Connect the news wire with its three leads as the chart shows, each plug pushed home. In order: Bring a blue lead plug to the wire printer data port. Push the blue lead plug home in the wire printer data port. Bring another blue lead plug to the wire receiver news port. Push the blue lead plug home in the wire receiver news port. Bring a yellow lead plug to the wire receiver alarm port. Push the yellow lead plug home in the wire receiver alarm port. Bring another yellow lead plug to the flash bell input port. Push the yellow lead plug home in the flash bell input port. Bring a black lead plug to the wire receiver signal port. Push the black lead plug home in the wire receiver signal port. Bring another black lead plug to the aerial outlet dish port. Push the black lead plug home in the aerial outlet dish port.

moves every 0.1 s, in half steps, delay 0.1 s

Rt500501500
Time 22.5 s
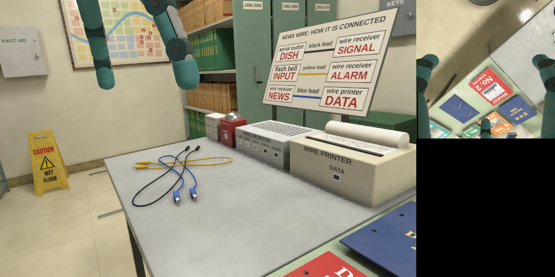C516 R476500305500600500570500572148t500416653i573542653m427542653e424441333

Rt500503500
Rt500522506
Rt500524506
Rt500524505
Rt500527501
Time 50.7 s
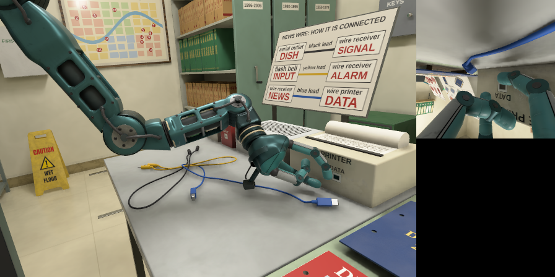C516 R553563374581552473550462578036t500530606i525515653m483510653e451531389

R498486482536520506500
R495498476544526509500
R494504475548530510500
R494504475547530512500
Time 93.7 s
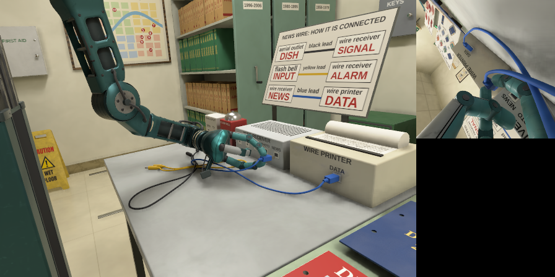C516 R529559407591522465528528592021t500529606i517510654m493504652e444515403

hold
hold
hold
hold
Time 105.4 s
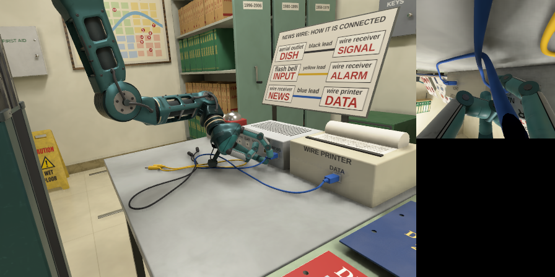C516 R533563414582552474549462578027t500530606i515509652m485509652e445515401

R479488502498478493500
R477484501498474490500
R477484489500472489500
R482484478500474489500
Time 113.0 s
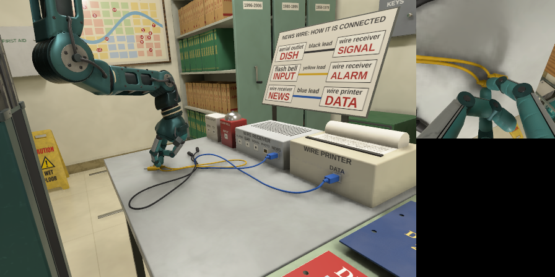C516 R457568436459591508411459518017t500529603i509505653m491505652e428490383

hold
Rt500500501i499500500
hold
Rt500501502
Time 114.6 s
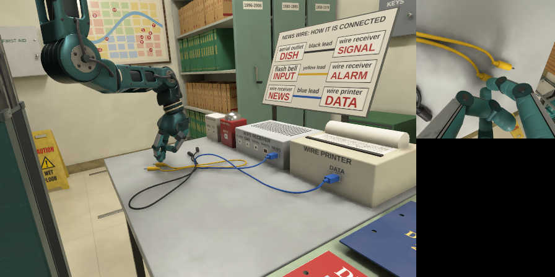C516 R458566441459591508411459518016t500529605i509505652m491505652e430491386

Rt500499498
hold
hold
hold
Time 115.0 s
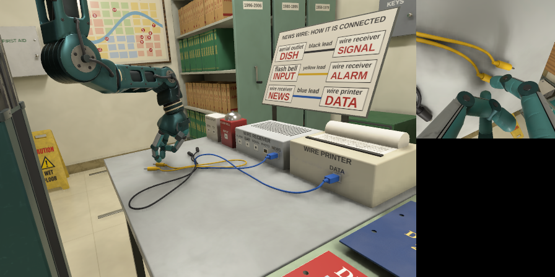C516 R458566441459591508411459518026t500528604i515509652m485509652e430491386

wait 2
Rt500501501
Rt500501502
Rt500501502
Rt500500502
Rt500500501
hold
R499500499500502500500
R498504493500514497500
R500510486500526497500
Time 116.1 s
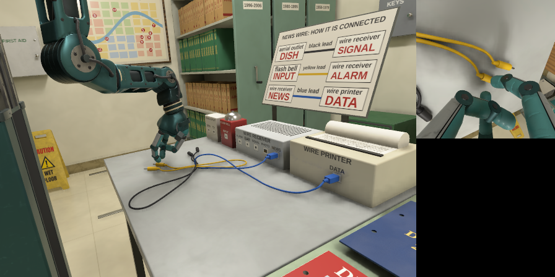C516 R458566441460591510411459521027t500529606i515509652m485509652e430490385

R500520489499522499500
R501528496
R501520501
R501508501
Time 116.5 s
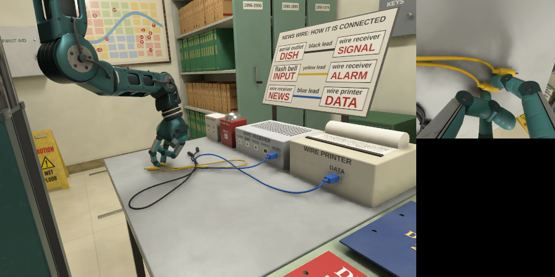C516 R458570440462591513413460529027t500529606i516509652m485509652e430490385

Ri500500501
R500504500i499500501m499500501
Ri493496500m507496500
Ri486492492m513492493
hold
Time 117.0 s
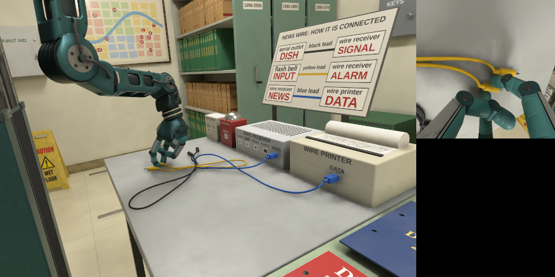C516 R458570440462591513413460530026t500529606i515509653m485509652e430490385

Ri491494493m508495494
Ri493496496m506496496
Ri494496497m505496497
Rt500500498i494496497m505495497
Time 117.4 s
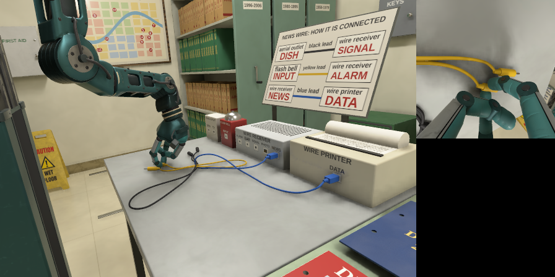C516 R458571440462591513413460529020t500529606i511506650m489507650e429490385

Ri494496497m505495497
Ri495496497m504495498
Ri495496497m504495498
hold
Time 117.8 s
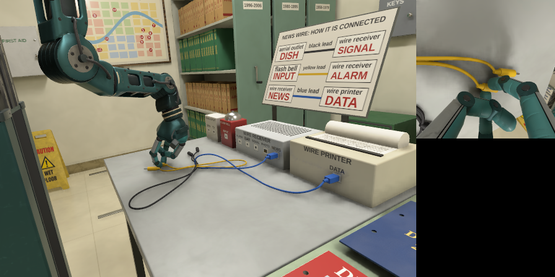C516 R458571440462592513413460529020t500529604i511506650m488507650e429490385

hold
hold
hold
hold
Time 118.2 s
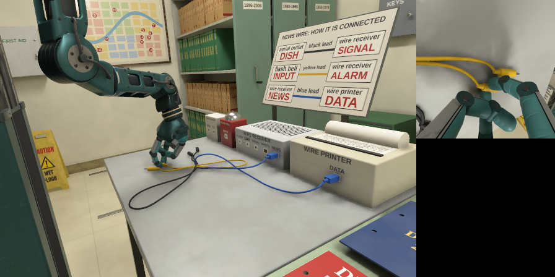C516 R458571440462592513413460529021t500529604i511506650m488507650e429490385

R506482500500502500500
R514462500500508500500
R524460501500528500500t500499498i494496496
R528474499500548500500t500499499i492495495
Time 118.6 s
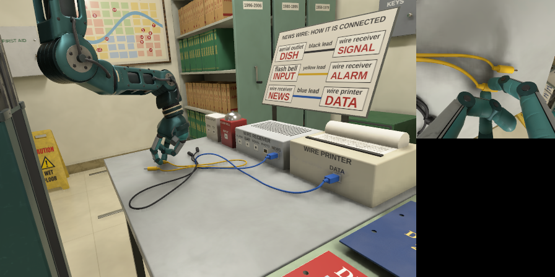C516 R459567440462592514414460531021t500529604i511506650m488507651e429490385

R534482499500558500500i490494494
R540482499500560500500t500500501i490494494
R541484500500560500500i489494493
R541486500500560500500t500501502m506496497
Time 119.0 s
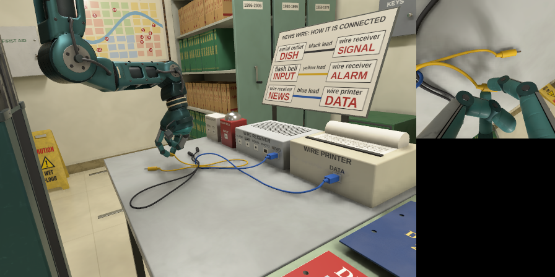C516 R466562440470591527432460561020t500529603i510506649m488507651e429490386

R541486500500560500500
R540486499499560501500
R540488499499558501500
R541490500499558499500
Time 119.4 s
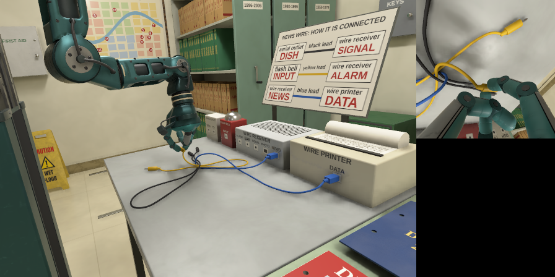C516 R475559440484591537463459584020t500529605i510506649m488507651e430491388

R540492502499560499500
R540494502500560500500
R541494500500560500500
R541496500500560500500
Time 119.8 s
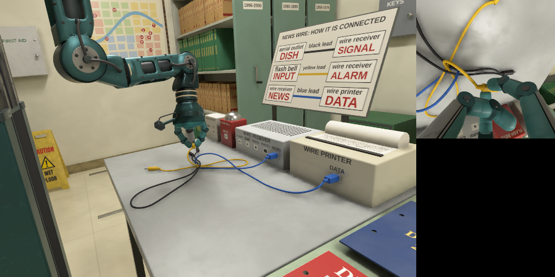C516 R485557440503591540506460591021t500530605i510506649m488507651e434491392

R540498502500560500500
R541500503500560500500
R541500503500560500500
R541500503500560500500
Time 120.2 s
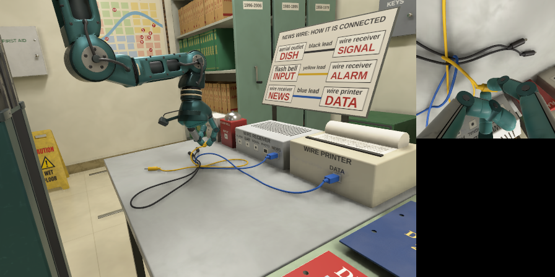C516 R492557441518591536539460583020t500530605i510506649m488507651e437491394

R540502502501558501500
R540504502501558501500
R538504503500554500500
R531504502500546500500
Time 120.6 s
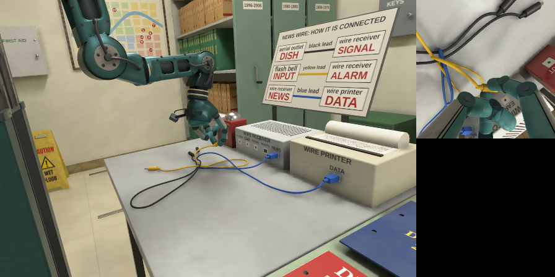C516 R502558441532591525572460556021t500530605i510506649m488507651e444490399

R518502501500528500500
R508500500
R503500500500502500500
R500500500
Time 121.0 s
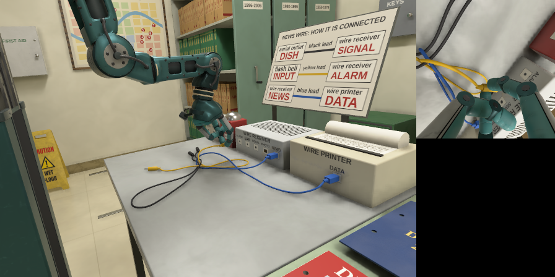C516 R505558441536592519581460543021t500530605i510506649m488507651e445490400

hold
R500500503
R502506518500502500500
R505510535500506500500
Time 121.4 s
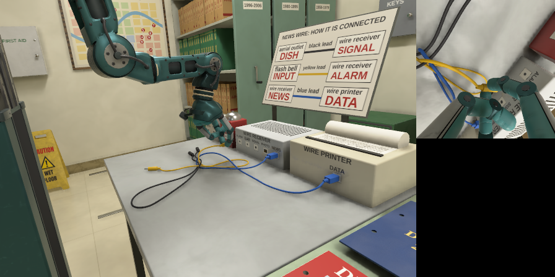C516 R506558442536592519581460542020t500529605i510506649m488507651e446490401

R508514546500508500500
R510514545500508500500
R508512541500508500500
R505508532
